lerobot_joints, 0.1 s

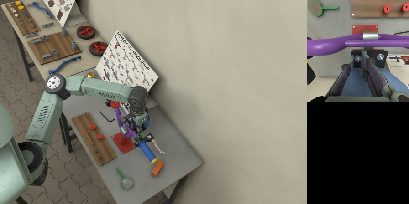R joints -53 105 74 102 77 98 128, 723 -3 157, 10 0 -99, -1 100 0, 18. Torso joints 599. Base. Camera 256 -554 1263, 44 45 -78, 82 -56 14
{"j1.pos": -53.4, "j2.pos": 104.8, "j3.pos": 74.4, "j4.pos": 102.5, "j5.pos": 76.6, "j6.pos": 97.8, "j7.pos": 127.5, "grip.pos": 15, "t1.pos": 599.2, "forward.pos": 0.0, "left.pos": 0.0, "turn_left.pos": 0.0}

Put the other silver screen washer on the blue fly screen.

{"j1.pos": -53.4, "j2.pos": 104.6, "j3.pos": 74.6, "j4.pos": 102.7, "j5.pos": 76.8, "j6.pos": 97.6, "j7.pos": 127.4, "grip.pos": 0, "t1.pos": 599.2, "forward.pos": 0.0, "left.pos": 0.0, "turn_left.pos": 0.0}
